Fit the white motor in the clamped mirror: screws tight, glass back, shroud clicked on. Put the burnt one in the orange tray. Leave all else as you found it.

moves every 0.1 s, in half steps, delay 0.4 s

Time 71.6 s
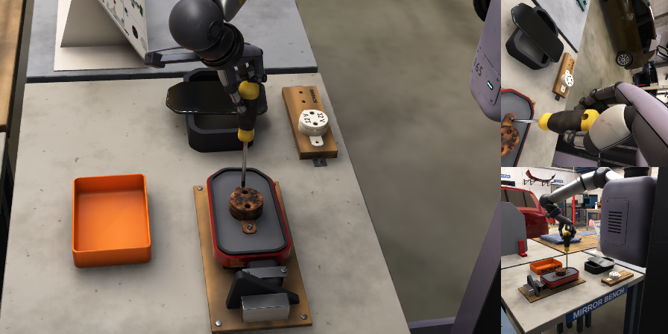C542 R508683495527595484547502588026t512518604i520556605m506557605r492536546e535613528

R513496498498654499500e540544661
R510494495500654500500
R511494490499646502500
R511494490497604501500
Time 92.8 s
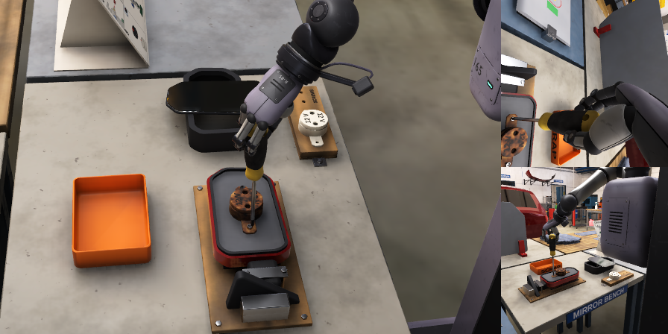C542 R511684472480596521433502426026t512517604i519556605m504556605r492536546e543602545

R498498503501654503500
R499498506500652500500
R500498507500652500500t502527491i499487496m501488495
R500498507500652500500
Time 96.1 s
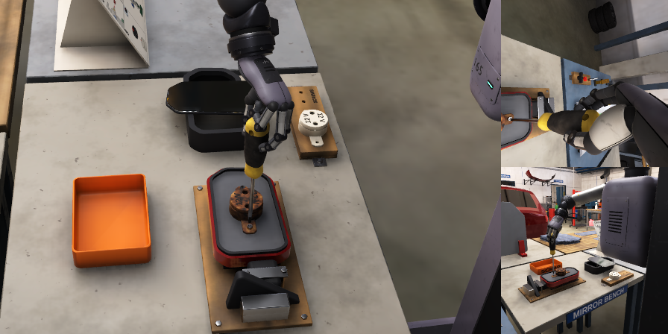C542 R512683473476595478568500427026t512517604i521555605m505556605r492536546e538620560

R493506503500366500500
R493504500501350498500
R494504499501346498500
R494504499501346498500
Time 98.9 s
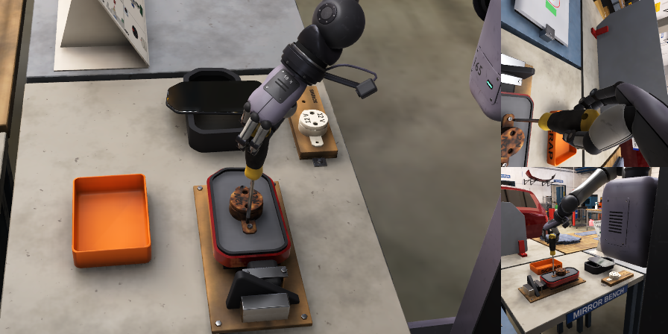C542 R511683472475595521434500425026t513517604i521556605m506556605r492536546e545599543

R497498505502652501500
R497498505500652500500
R498498508500652500500
R499500509500652500500
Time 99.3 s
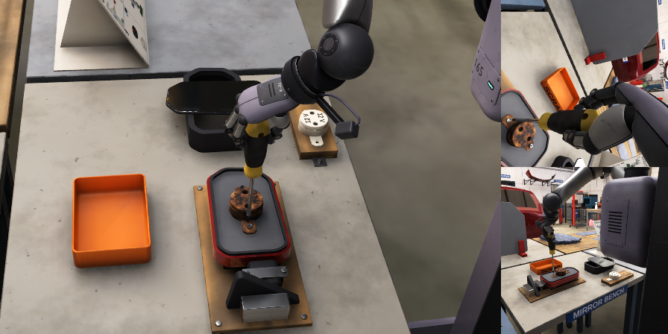C542 R510683472499595532400500496026t513517604i521556605m506556605r492536546e544599523

R501498510500652500500
R502498508500652500500
R504498509500652500500
R505498510500652500500
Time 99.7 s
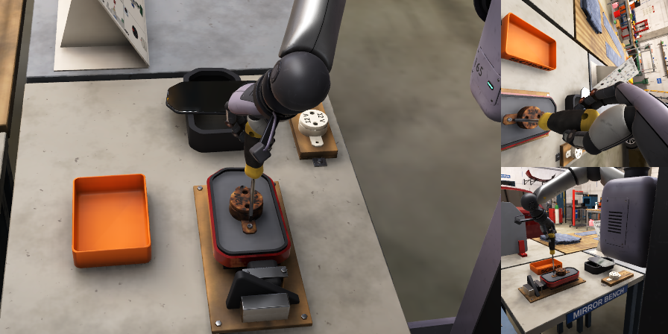C542 R510683473524595521434500575026t513517604i521556605m506556605r492536546e542609509

R508498510501652498500
R509498508501652498500e467518611
R511498505499654497500e468526647
R512498503498654499500e476542676
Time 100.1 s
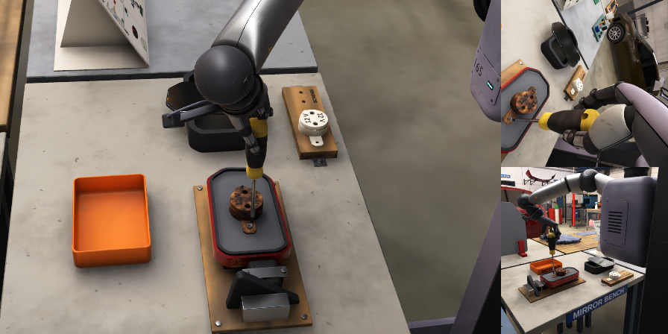C542 R510683473531595495516500599026t513517604i521556605m506556605r492536546e537619508

R512496500500654500500e495546680
R511492497500654500500e517524668
R511492493499654502500e535494646
R512492491497646501500
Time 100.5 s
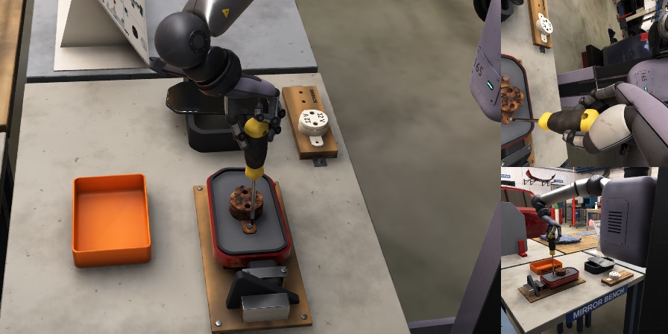C542 R511683474516595472586500550026t513517604i521556605m506556605r492536546e532623524

R511494493496604500500
R509494494496556500500
hold
hold
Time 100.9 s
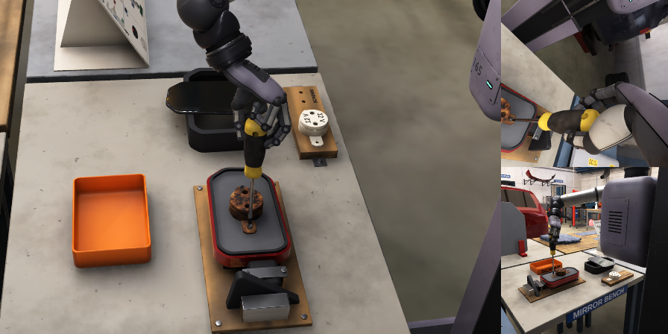C542 R511683474488595471593500464026t513517604i521556605m506556605r492536546e533627552

hold
hold
R500510496503500499500
R499520494504492500500
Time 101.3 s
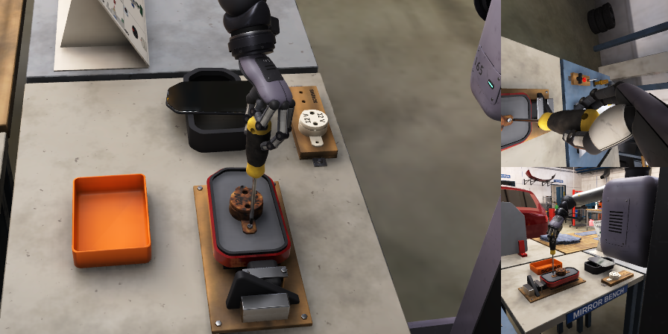C542 R512683473477595478568499426026t513517604i521556605m506556605r492536546e538623561

R498522496506450501500
R497512501506402501500
R496510502504366500500
R494510501503350499500
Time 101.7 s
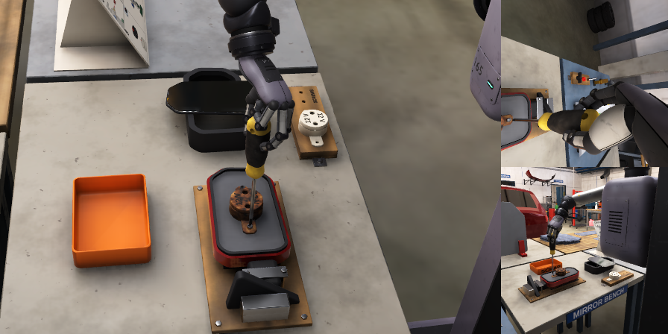C542 R512683473477595478567499426026t513517604i521556605m506556605r492536546e538623561

R493510500501346498500
R494510499501344498500
R495510497501344498500
R494510494503344499500e514492367
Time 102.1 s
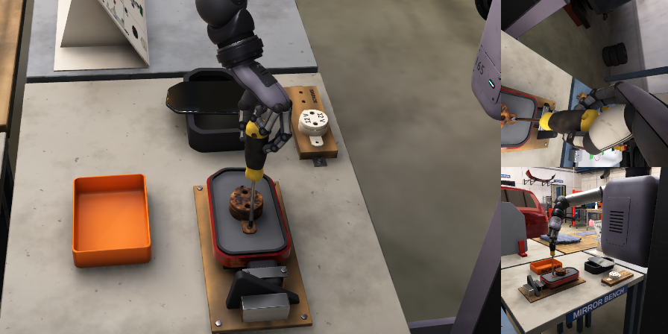C542 R512684473486595473592502461026t513517604i521555605m506556604r492536546e533627552

R495510492503344499500e529458377
R496508491504344500500e543430388
R495508492504346500500e544426417
R497508493504346500500t503528491m499489496e538432453
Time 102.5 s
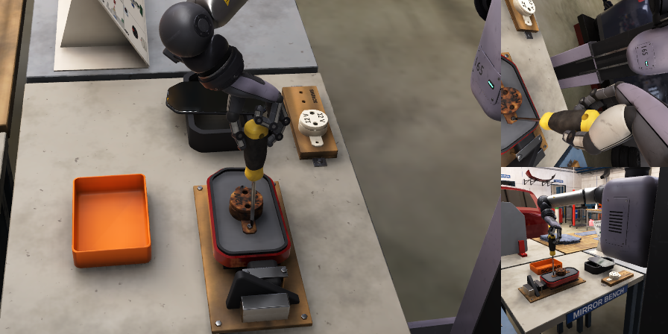C542 R511685474512595472589503546026t513517604i521555605m506556604r492536546e530631530

R496510495503346499500e529438487
R499510494503344499500
R502508492501344498500
R505508491501342498500
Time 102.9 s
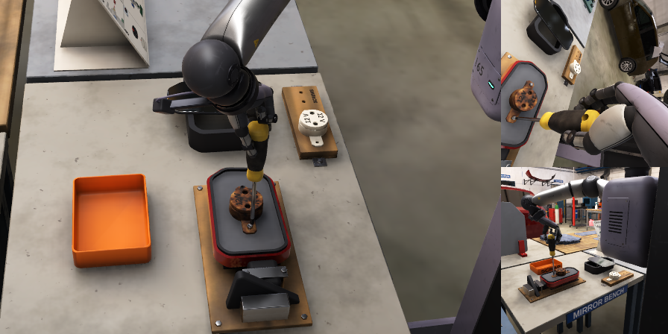C542 R511685473529596492520502598026t513517604i521555605m506556604r492536546e535622511

R507508493501344498500
R508508495502344501500
R511508497502344501500
R513510498501344498500
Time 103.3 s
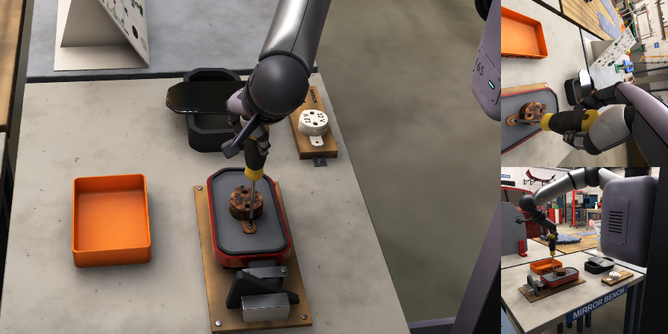C542 R510685473523596518437501578026t512517604i520555605m505556604r492536546e540612511

R513510498501344498500
R512508500501352498500
R511498502500392500500
R506488501500448500500
